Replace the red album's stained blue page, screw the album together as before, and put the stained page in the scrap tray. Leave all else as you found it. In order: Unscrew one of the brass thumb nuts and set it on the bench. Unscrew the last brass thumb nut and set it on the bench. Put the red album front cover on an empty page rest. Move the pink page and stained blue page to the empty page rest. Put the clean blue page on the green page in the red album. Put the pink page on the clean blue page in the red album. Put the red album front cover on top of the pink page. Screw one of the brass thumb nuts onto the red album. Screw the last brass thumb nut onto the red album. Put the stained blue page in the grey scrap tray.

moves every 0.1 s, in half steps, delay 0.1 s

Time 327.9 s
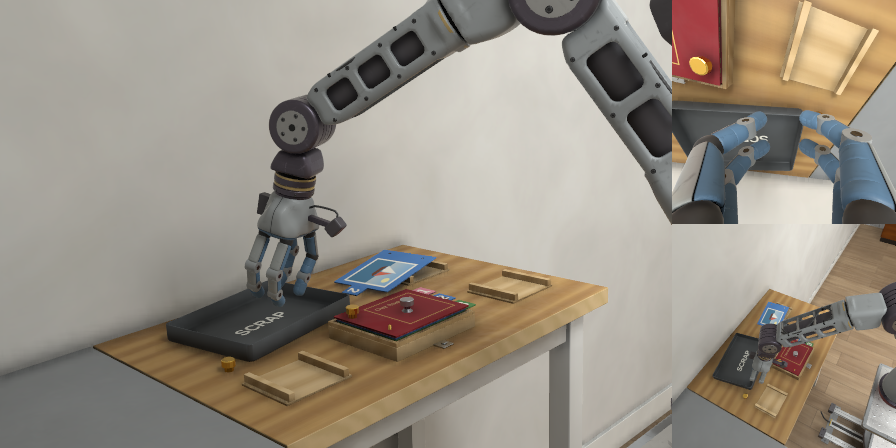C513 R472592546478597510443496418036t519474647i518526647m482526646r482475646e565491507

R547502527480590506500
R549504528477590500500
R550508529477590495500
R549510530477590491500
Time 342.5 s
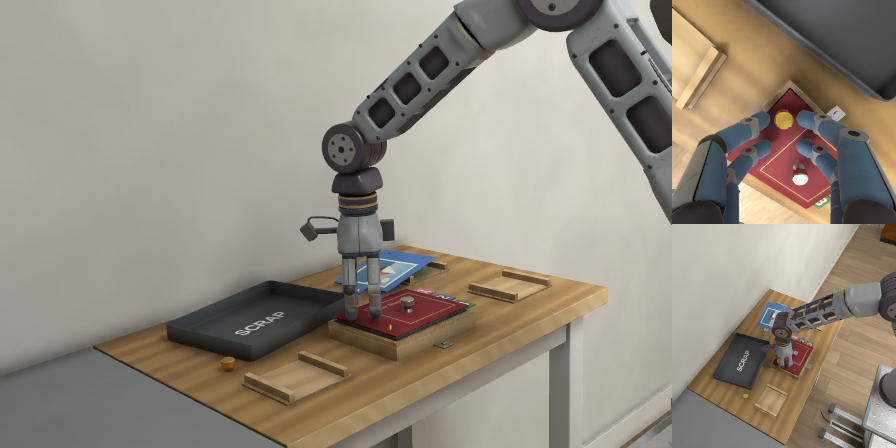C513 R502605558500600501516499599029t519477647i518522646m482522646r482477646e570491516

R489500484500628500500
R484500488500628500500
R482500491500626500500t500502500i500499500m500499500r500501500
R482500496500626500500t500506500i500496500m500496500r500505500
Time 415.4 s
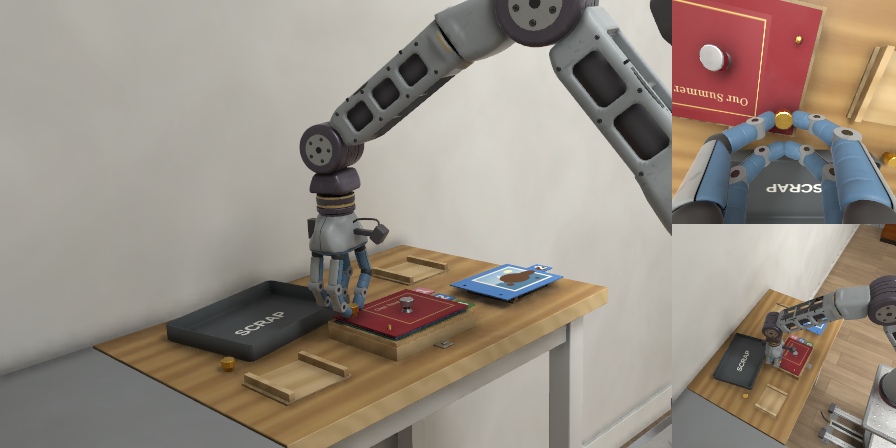C513 R494605562500600501434501425015t519485645i518515646m482505642r482495642e564495519

R517502506500626500500
R520500503500628500500
R519500500500628500500
R518502494500628500500
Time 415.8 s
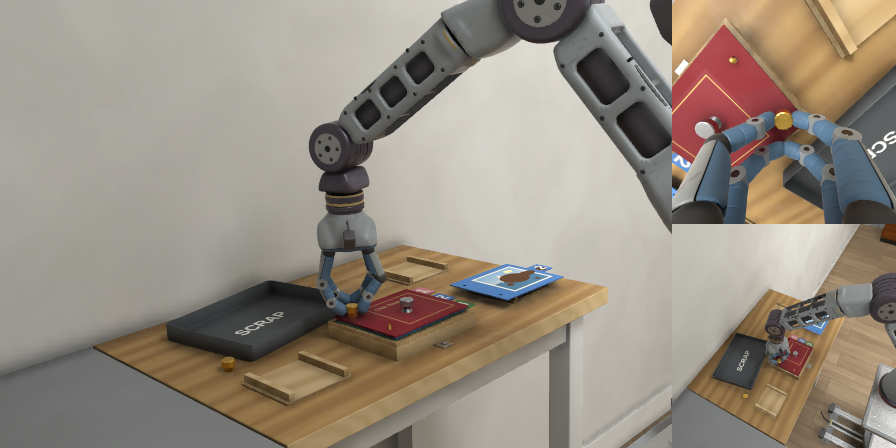C513 R497605563500600501400500505015t519485645i518515646m482505642r482495642e566494519

R515502491500628500500
R513502487500628500500
R509502485500626500500
R506502483500626500500
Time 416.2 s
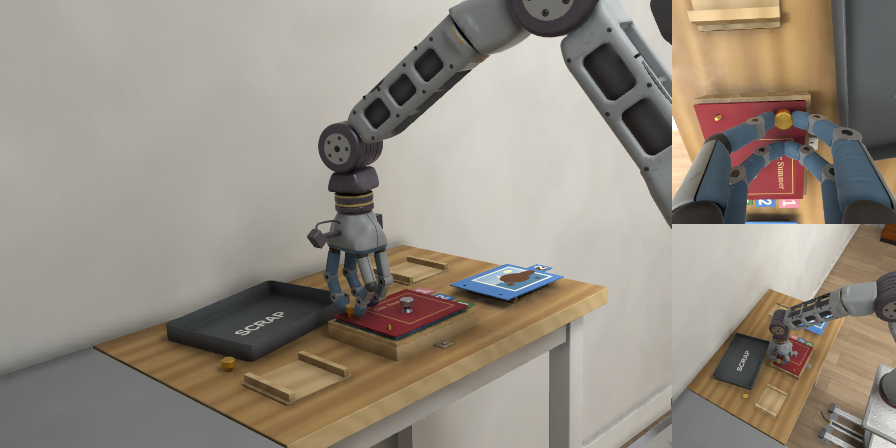C513 R501605561500600500451500587015t519485645i518515645m482505642r482495642e569492518

R503502480501628498500
R498502480503628499500
R495502481503628499500
R490502482502628501500
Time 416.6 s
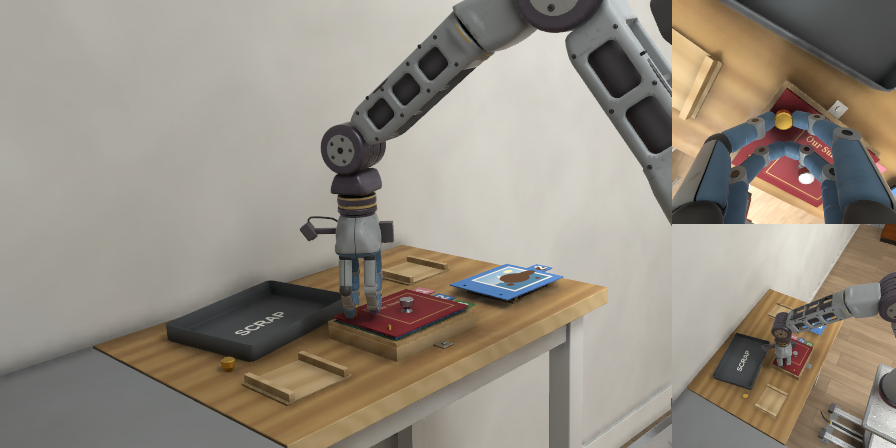C513 R502605557500600501527499596015t519485645i518515646m482505642r482495642e569491516

R486502484500628500500
R483502490500626500500
R481502493500626500500
R480502497500628500500
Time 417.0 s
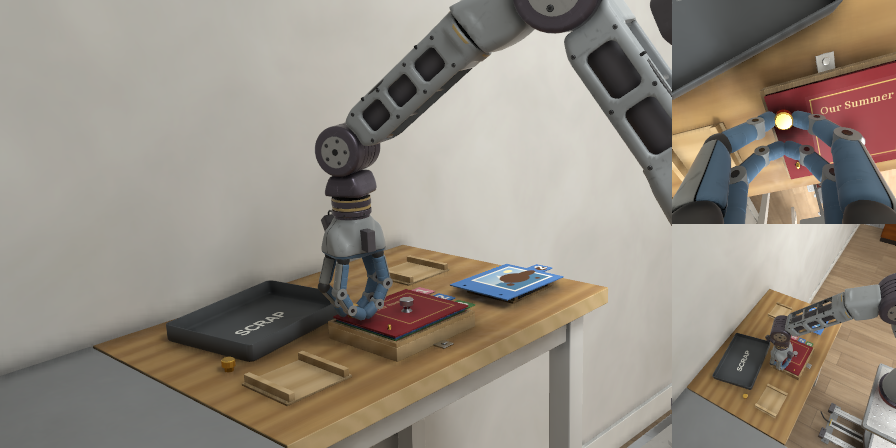C513 R499605554500600501592500539015t519485645i518515646m482505642r482495642e568491515

R482502498500620500500t500517492i500476489m500484491r500516492
R488502500500578500500t500506498i500491498m500494498r500506498
Rt500499500i500500501m500500501r500499500
Ri500501500m500501500
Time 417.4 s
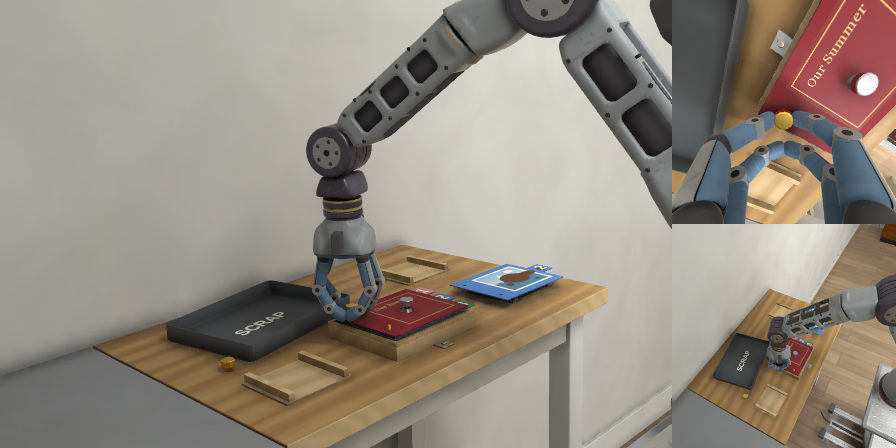C513 R496605554500600501596500472017t519483646i518516646m482506643r482494643e567492515

Rr500500499
Rt500500499i500500499m500501499r500500499
Rt500498500i500502500m500502500r500498500
R500500500t500495500i500505499m500508501r500492501
Rt500493501i500505500m500511503r500489503
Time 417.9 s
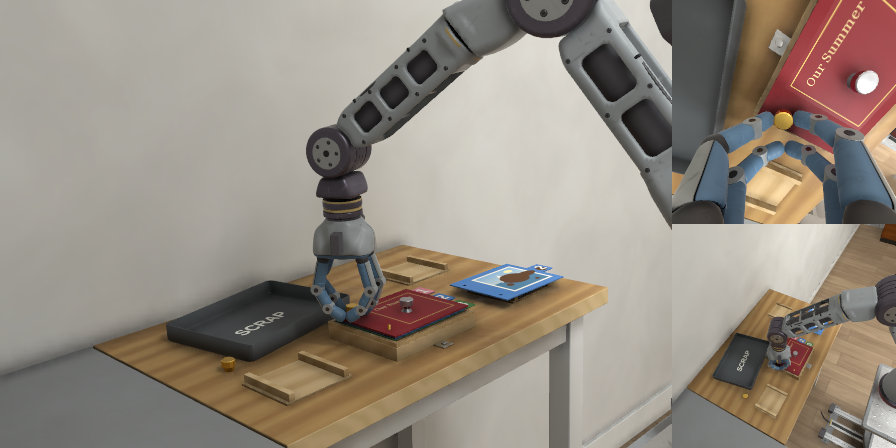C513 R496606554500600501596500473020t519482645i518518646m482508643r482492642e566492515

Rt500496501m500511503r500489504
R500500500500492500500t500500501i500501501m500508502r500492503
R507498500500452500500
R514498499500406500500
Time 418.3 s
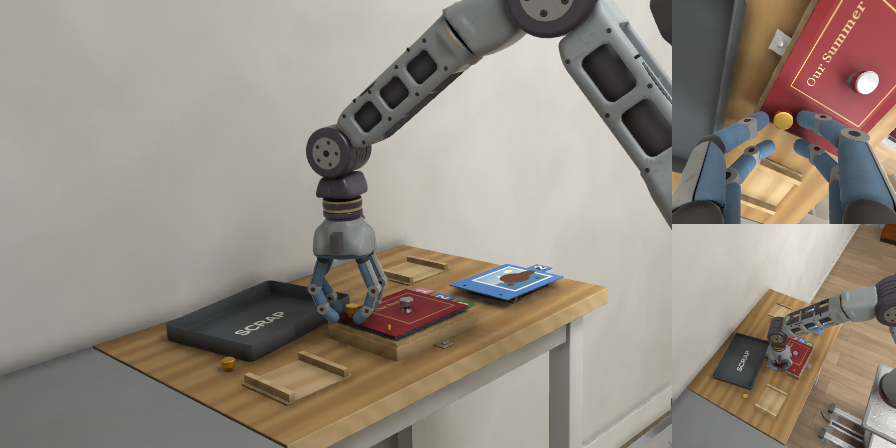C513 R496606554500600501597500475030t519476647i518522646m482520646r482480646e566492515

R520496503500378500500
R517500506500372500500m500501501r500499500
R517500510500372500500
R513500513500374500500
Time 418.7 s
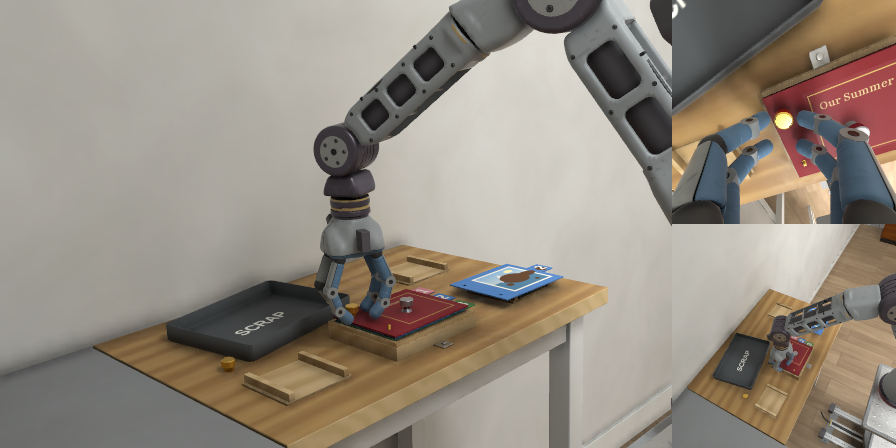C513 R499605555500600501588500548029t519478647i518522647m482522646r482478647e569491515

R511498516500374500500
R506500518498372499500
R502500520498372499500
R497500520500372500500
